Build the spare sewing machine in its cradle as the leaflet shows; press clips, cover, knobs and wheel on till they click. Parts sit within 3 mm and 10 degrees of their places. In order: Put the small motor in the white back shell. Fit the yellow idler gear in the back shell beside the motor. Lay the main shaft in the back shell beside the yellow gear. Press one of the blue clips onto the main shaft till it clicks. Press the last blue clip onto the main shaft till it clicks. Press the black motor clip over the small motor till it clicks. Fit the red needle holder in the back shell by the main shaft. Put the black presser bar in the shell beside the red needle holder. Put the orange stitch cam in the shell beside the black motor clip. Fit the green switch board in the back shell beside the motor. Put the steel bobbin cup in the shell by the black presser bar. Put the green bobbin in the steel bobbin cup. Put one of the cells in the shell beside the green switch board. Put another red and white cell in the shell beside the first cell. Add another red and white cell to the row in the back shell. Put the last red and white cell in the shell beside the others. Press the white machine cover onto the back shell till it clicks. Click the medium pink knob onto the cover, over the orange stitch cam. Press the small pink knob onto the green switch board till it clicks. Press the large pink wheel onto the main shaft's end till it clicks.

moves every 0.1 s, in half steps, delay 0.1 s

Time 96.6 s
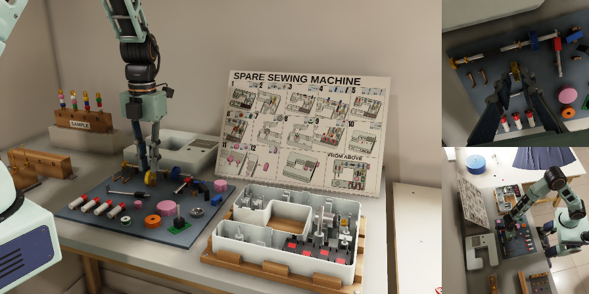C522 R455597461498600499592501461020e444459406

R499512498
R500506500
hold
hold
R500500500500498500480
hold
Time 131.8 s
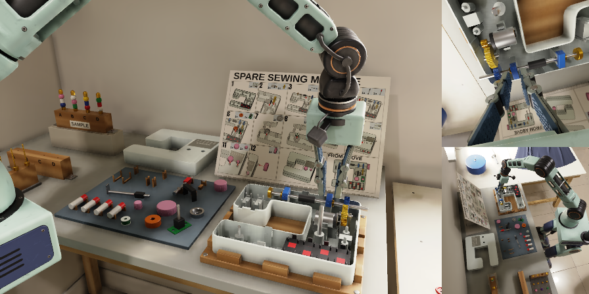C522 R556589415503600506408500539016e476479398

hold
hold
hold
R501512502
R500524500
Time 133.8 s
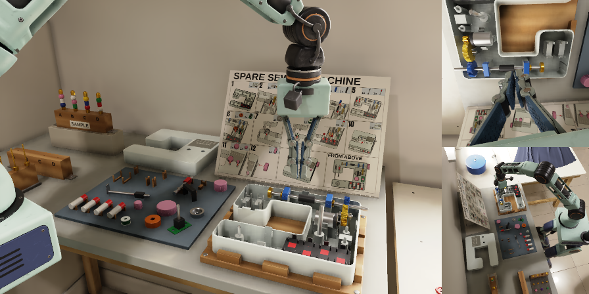C522 R535582423502600501400502508015e459465401

R396510540499456503500
R397512540501456502500
R397512540501458502500
R399514539499460503500e464478495
R399514539498464501500
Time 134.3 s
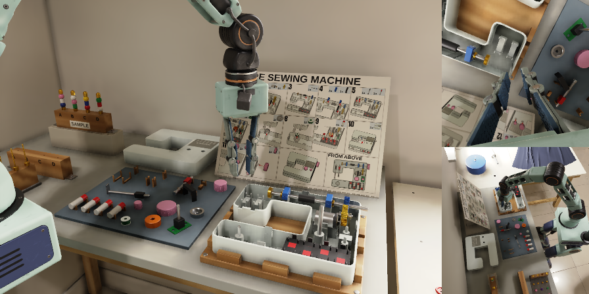C522 R506585435501600502406501467024e447457401

R401518538500468500500
R409520535501474502500
R430520529501484502500
R454516519
R474510511501498502500
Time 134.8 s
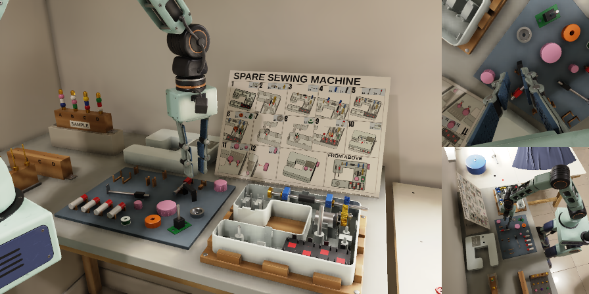C522 R483590444501600502416501445024e438455403

hold
hold
hold
R502518499498498501500
R504534500
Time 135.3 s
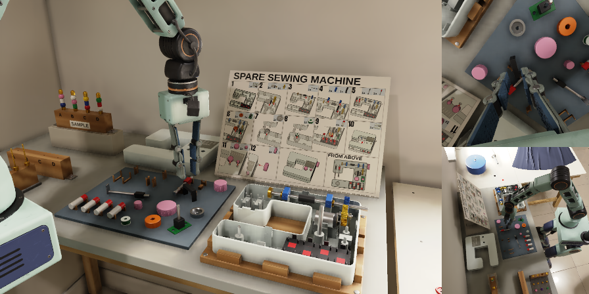C522 R481591445500600502417501445024e439455404

R503536501500498500500
R500528500
R500520500
R500514500
hold
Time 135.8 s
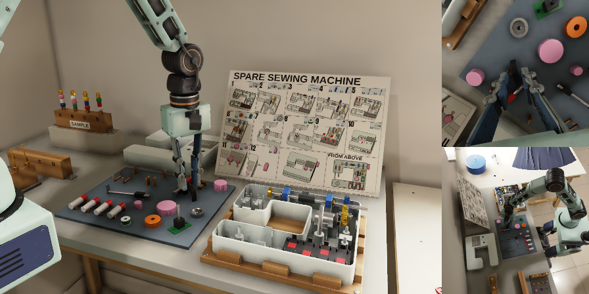C522 R481599445500600501417500444024e442459408

R500502500
R501500502500500500476
hold
R500500500
hold
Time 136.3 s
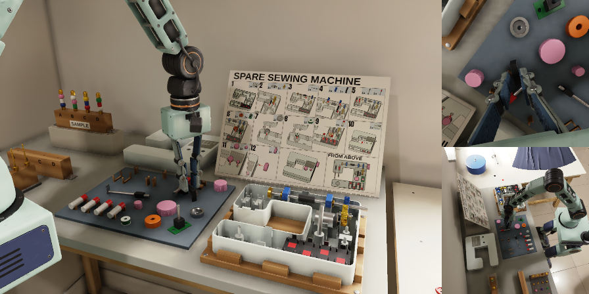C522 R481600445500600501417500444011e442459408

hold
hold
hold
hold
R500486500
